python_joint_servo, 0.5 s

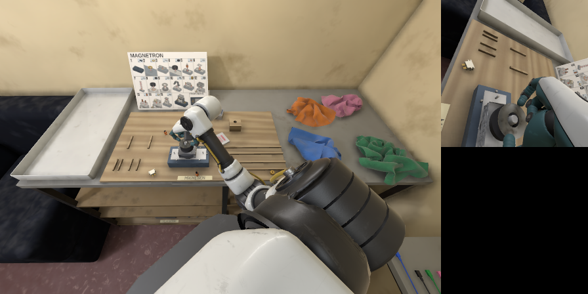R joints 14 11 117 28 -96 -16, 465 -222 130, -2 1 -100, 88 48 -1, 30, tips 16 16 108, 16 76 108, 6 45 62, -10 43 56, -22 42 51. Torso joints 442. Base. Head -41 53. Camera 48 -52 677, 45 -39 -80, -65 -76 0
arm.servo_j([0.241, 0.197, 2.038, 0.480, -1.668, -0.284])
arm.gripper.move(0.030)
arm.move_thumb(0.016, 0.016, 0.108)
arm.move_index(0.016, 0.076, 0.108)
arm.move_middle(0.006, 0.045, 0.062)
arm.move_ring(-0.010, 0.043, 0.056)
arm.move_little(-0.022, 0.042, 0.051)
torso.move(0.442)
base.move(0.000, 0.000, 0.000)
head.move(-0.710, 0.926)

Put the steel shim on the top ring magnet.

arm.servo_j([0.215, 0.188, 2.004, 0.469, -1.615, -0.311])
arm.gripper.move(0.015)
arm.move_thumb(0.016, 0.023, 0.106)
arm.move_index(0.017, 0.070, 0.107)
arm.move_ring(-0.011, 0.042, 0.056)
arm.move_little(-0.021, 0.041, 0.051)
head.move(-0.709, 0.926)
